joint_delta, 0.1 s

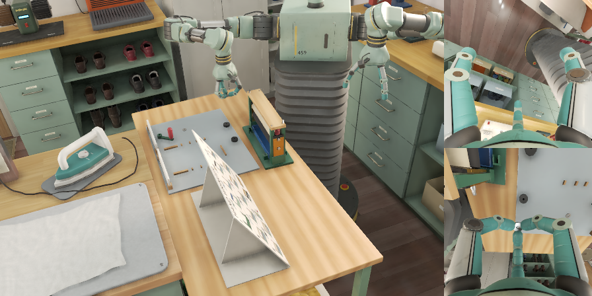R joints 110 73 -100 136 -116 113 -69, 323 -324 1045, -1 0 -100, 8 -100 0, 12, tips 0 -14 132, 12 7 132, -12 7 132. L joints 109 46 -81 117 -115 130 -62, 401 210 1154, 0 0 -100, 0 -100 0, 142, tips 0 82 147, 71 -41 147, -71 -41 147. Torso joints 400. Base. Camera 1751 64 1875, -77 -23 -59, -23 97 -9

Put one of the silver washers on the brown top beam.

R541415543490569524642488t500503498i496498497m504498498 L501500501501501500500500 B500500500
